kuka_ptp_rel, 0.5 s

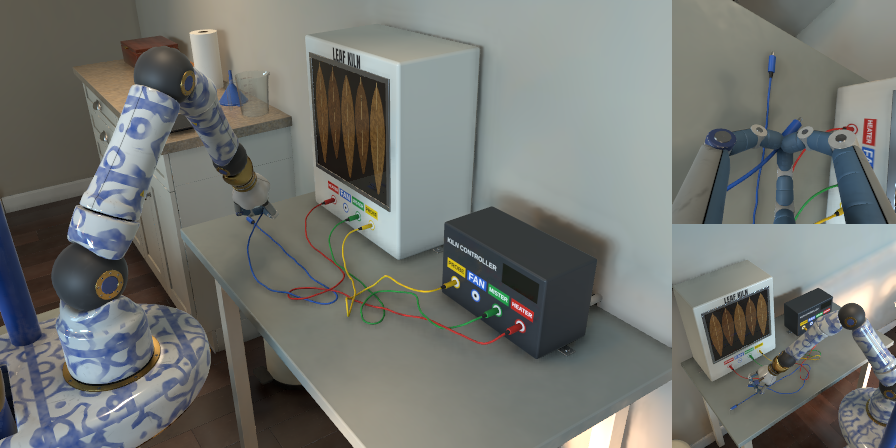R joints -22 33 20 112 88 -4 -39, 507 375 83, 43 44 -79, 89 -34 29, 1, tips 0 -10 133, 4 3 130, -8 6 133. Torso joints 537. Base. Camera -9 -947 758, 42 78 -46, 87 -50 -5

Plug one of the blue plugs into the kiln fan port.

PTP_REL {A1 -4.41, A2 6.25, A3 -1.84, A4 -10.54, A5 8.53, A6 -19.47, A7 13.31}
GRIP(0.0)
SET_index({index_x -0.2, index_y -1.0, index_z 0.2})
